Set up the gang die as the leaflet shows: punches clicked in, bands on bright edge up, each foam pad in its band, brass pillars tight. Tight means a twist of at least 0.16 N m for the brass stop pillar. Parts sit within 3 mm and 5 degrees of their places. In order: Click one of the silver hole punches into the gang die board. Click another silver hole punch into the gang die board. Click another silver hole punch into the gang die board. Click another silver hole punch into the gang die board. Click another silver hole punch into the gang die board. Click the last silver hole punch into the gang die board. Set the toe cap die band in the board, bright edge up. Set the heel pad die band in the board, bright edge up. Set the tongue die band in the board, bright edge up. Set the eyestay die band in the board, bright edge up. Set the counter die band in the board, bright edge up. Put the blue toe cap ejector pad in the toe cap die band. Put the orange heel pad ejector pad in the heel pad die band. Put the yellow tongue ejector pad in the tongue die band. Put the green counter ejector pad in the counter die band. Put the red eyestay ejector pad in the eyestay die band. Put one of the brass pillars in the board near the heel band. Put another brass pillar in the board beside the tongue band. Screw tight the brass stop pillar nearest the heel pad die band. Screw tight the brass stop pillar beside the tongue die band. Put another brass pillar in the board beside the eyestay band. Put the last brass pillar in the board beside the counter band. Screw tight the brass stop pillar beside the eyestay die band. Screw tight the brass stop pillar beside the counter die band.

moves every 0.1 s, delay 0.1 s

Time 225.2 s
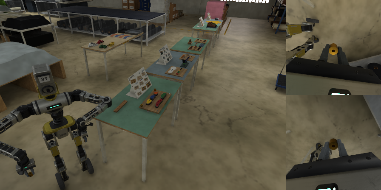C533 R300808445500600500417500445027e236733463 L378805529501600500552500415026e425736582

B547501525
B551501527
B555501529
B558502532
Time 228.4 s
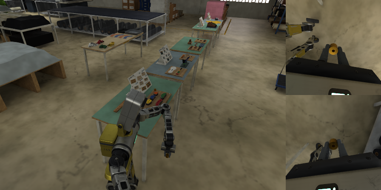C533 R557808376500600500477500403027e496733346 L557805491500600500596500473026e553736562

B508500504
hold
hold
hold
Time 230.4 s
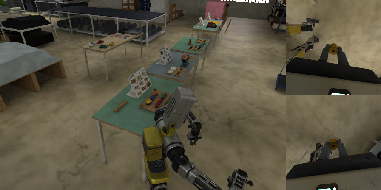C533 R661808419500600500516500401027e616733368 L617805526500600500599500512026e586736589

R499499498 L499499499
R498499499
hold
hold
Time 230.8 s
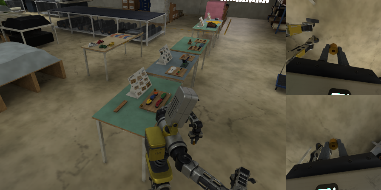C533 R663808420500600500517500401027e617733368 L618805527500600501599500513026e586736590

hold
B505500506
B516500521
R501499501 L501499501 B531501539
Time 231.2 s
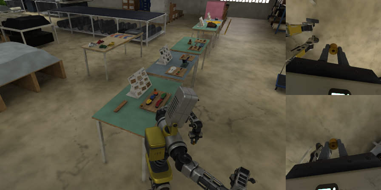C533 R664808422500600500518500402027e622733370 L618804528501600501599499514026e586736591

R503500502 L502500502 B541502551
B542502552
R500500501 B535501544
B521501527
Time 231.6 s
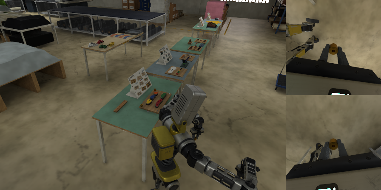C533 R689808448500600500534500406027e653733389 L626805545500600500595500530026e584736602

hold
R498499497 L499500498
R498499498
L500500500
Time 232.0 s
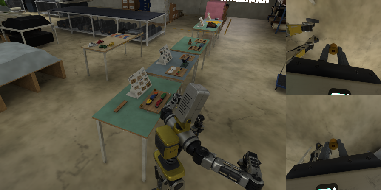C533 R691808450500600500535500406027e655733391 L627805546500600501595500531026e584736603

hold
hold
hold
hold
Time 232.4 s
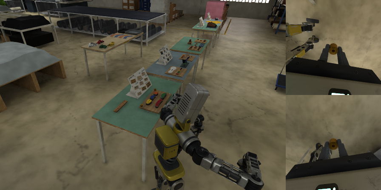C533 R691808451500600500535500406027e655733391 L626805547500600501595500531026e584736603

hold
B503500503
B508500510
B514500518
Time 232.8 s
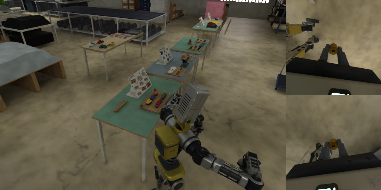C533 R692808453500600500536500407027e658733392 L627804548500600501595499533026e583736604

B520501525
R500499501 L500499501 B526501532
B531501540
R501500501 B537501547
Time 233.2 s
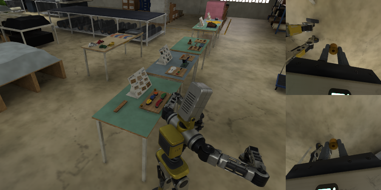C533 R704808470500600500545500411027e675733407 L630804559500600501591499542026e581736610

R501500501 B542502552
B546503558
B550503563
B554503568
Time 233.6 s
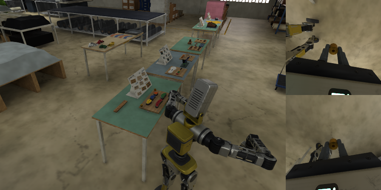C533 R721808505500600500560500420027e704733437 L633804579500600501582500557026e576736621

R500500501 B557504572
B560504576
B562504579
L499500500 B564505581
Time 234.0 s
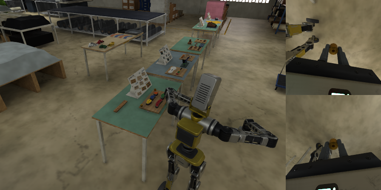C533 R734808553500600500576500435027e733733484 L631804605500600501567500574026e566736633

B565505582
B566505583
B566505584
B566505583
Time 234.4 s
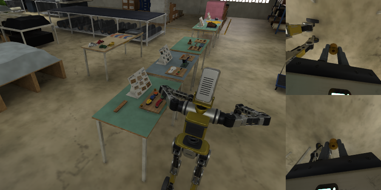C533 R735808609500600500590500457027e751733541 L622804633500600501547500588026e552736644

L499500500 B564505581
B563505579
B560504576
B558504573
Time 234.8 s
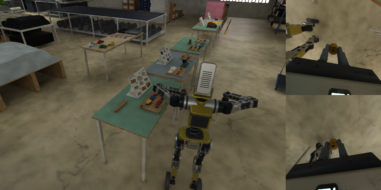C533 R723808661500600500598500480027e755733599 L607805657500600500524500597026e537736651

B555504569
B551503565
B546502559
B542502553
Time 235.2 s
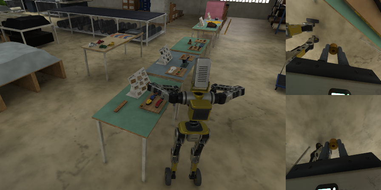C533 R703808700500600500600500500027e747733646 L591805674500600500504500600026e523736653

B538502547
L500500500 B532501541
B526501534
R501499498 L501499499 B521500527
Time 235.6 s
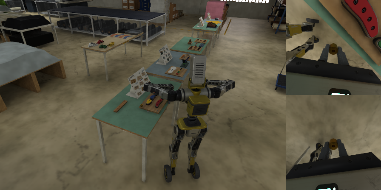C533 R686808725500600500599500513027e737733675 L578805683500600500491500600026e514736654

B516500519
B509500511
R502500500 L501500500 B503500506
B496500513
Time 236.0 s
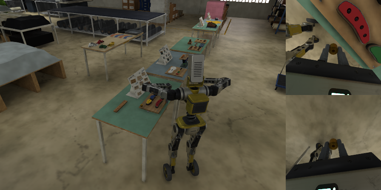C533 R681808730500600500599500516027e733733683 L575805685500600500487500599026e512736654

B490500529
R498498499 L499499499 B486499544
B485499549
R499499500 B488500542
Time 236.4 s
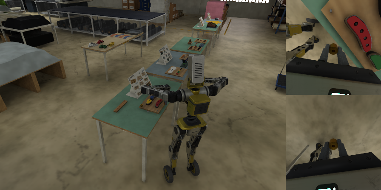C533 R669808730500600500596500527027e726733690 L568805673499600500476500597026e509736635

B493500525
R501501501
hold
L501500501
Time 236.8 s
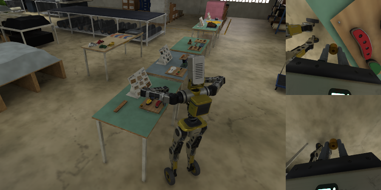C533 R664808730500600500595500532027e722733692 L566805669499600500472500596026e508736628

R500500499
hold
hold
hold
B504500505
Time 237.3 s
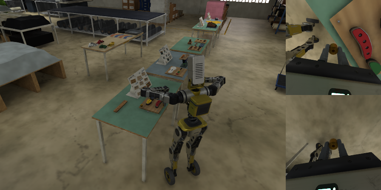C533 R664808730500600500595500532027e723733692 L566805669499600500472500596026e508736628

B513500518
B523501531
R498500502 L498500501 B526501535
B520500527
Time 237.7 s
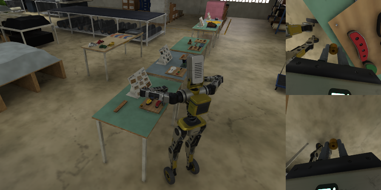C533 R653808738500600500593500538027e712733706 L559805671499600500466500594026e503736626

hold
R502499498 L503499499
hold
hold
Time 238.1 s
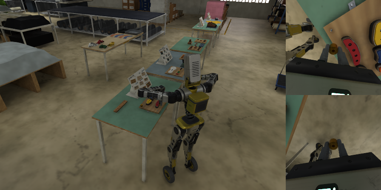C533 R648808741500600500591500541027e709733710 L556804672499600500463499593026e502736626

hold
hold
hold
R483499505500497500500 L490502490500497500500
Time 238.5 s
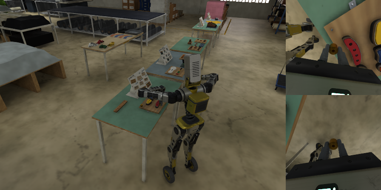C533 R647808741500600500591500541027e709733710 L556805672499600500463500593026e502736626

R464499511500494500500 L480506480500494500500
R449498515500492500500 L480511480500494500500
R443499518500491500500 L486513485500496500500
R441499520501490500500 L494509492
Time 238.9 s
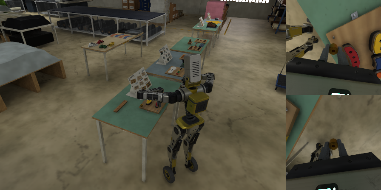C533 R631808747500600500587500549027e691735718 L549808665499600500456499590026e499737615

R440499519501490500500 L498503498
R440499519501490500500
R443500518501490501500
R455503514501492501500
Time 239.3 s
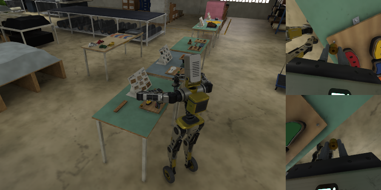C533 R605808755500600500579500561027e663737721 L548810664499600500456500590026e498738614

R469506510501495500500
R484505506
R495502503500499500500
hold
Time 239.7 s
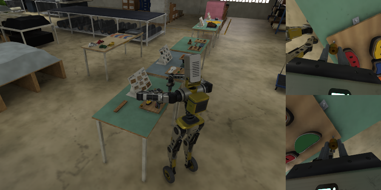C533 R593810758500600500575500566027e651740718 L548810664499600500456500590026e498738614

hold
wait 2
L500500499
L500501499
hold
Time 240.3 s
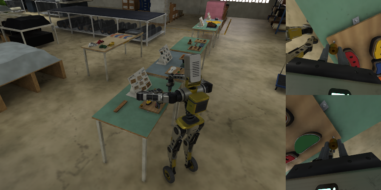C533 R593810759500600500574500567027e651740718 L548810663499600500456500590026e498738614

hold
hold
R500507499500495501500 L499507501499497500500
R500515499500491501500 L497515502499495500500
R500516499500493500500 L498517501
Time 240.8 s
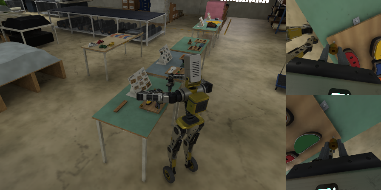C533 R593812758499600500571501570027e651741718 L547812664499600499453500588026e499739615

R500513500 L499514501
R500512500 L500512500
R500512500 L500511500
R500510500 L500510500
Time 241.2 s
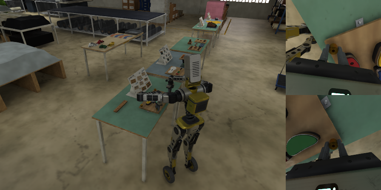C533 R593818758499600500568501573027e650744717 L547818664499600499452500588026e499742615

R500507500500504500500 L500507500500504500500
R500503499500525500500 L500503500500524500500e500496503
R500502499500547500500 L500503500500547500500
R500502499500557500500 L500503500500557500500e500492505
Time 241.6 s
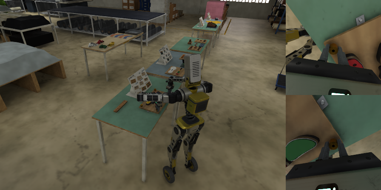C533 R593820758499600501584500554027e649745717 L547820664499600500475500597026e499741616

R500502499499559500500 L500503500499559500500
R500502499499559500500 L500503500499560499500
R500502499500559500500 L500503500499560499500e501493505
R500502499499559500500 L501503500499560499500
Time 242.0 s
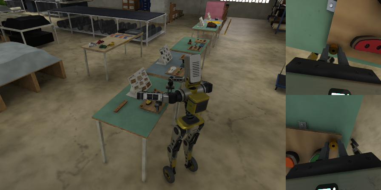C533 R593820758500600501595500470027e649745716 L547820664499600500558500581026e499738618

R500502499499560500500 L501503500499560499500
R499502499500560500500 L501503500499560499500e501492506
R499502500500559501500 L501503500499559499500
R499502500500559501500 L501504500499559499500
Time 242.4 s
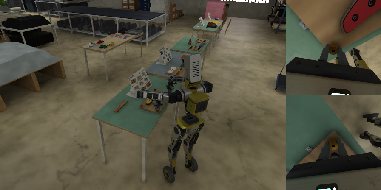C533 R593820758501600501537500407027e648746716 L547820664500600501600500506026e500734619

R499502500500559501500 L501503500499560499500e502492507
R499502500500559501500e499497501 L501503499498560499500
R499502500500559501500 L501503499498560500500
R500502500500560501500 L501503499499560500500
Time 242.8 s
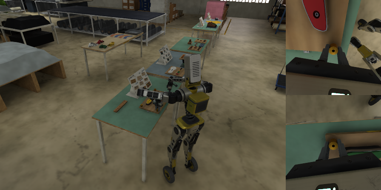C533 R593820758501600500451500413027e648745716 L547820664500600500568500427026e500731622

R500502500500560500500 L501503499499560499500
R500502500500559500500 L501503499498560499500e501502503
R500502501501559500500 L501503499498560500500
R500502500500559500500 L501503499498559500500
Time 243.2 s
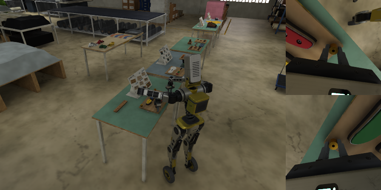C533 R593820758501600499402500483027e648745716 L547820664500600500486500401026e500730622

R500502500500559500500 L501503499498559500500e500502502
R500502500500559500500 L500503499498560500500
R500502500500559500500 L500503499498560500500
R501502500500560500500 L500503499498560500500e501502503
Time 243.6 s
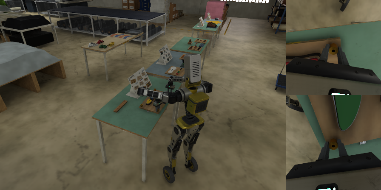C533 R593820758500600499424500565027e648745716 L547820664500600500415500448026e501729623

R501502500500559500500 L500503499498560500500
R501502500500559500500 L500503499499560500500
R501502500500555500500 L500503499499556500500
R501502500500534500500 L500503499499535500500
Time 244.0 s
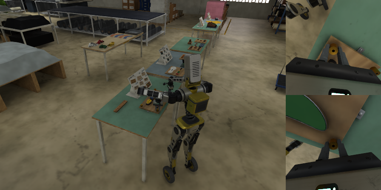C533 R593820758499600500502500600027e648744717 L547820664499600500406500533026e501728623

R501502500500512500500
hold
L500503499499501500500
R501502500500500500500
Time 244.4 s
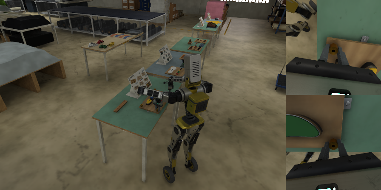C533 R593820758499600500522500597027e648744717 L547820664499600500414500551026e501728624

hold
R501502500500500500514 L500504499499500501514
R501502500500500500509 L500504499499500501509
L500502500499500500500
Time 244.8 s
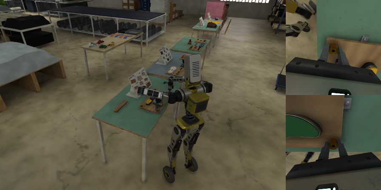C533 R594821758500600500523501597040e649745717 L547821664499600499414499552040e501729624

hold
R500499500500495500500 L500499500500496500500
R500500500500475500500 L500500500500476500500
R499500500500454500500 L500500500500454500500e498505497
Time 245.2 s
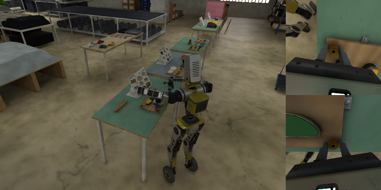C533 R594821758500600500516500599036e649745717 L547821664499600499411500546035e501729624

R499500500500444500500 L500500500500444501500
R500500500500442500500 L500500500500442501500
R500501500501442500500 L500501500500442501500
R500500500501442500500 L500500500501442501500e498505495
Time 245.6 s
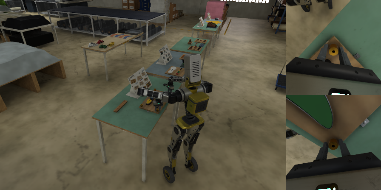C533 R594821758500600499438500578036e648745716 L547821664499600498406499465035e500733622

R500500500500442500500 L501500500501442500500
R500500500500442500500 L501500500500442500500
R500500500500442500500 L500501500500442500500
R500500500500441500500 L500500500500442501500e499506496
